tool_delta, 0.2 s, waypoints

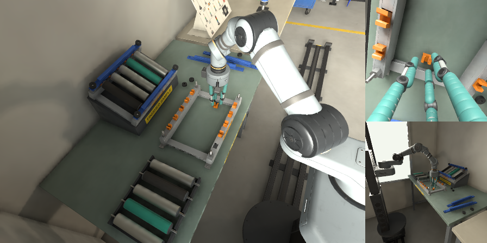R 97 748 676, 0 100 0, -82 0 -58, 34. Base. Camera 799, -8 80 60, 100 10 0

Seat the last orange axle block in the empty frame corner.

R500501513500500500493 B500500500
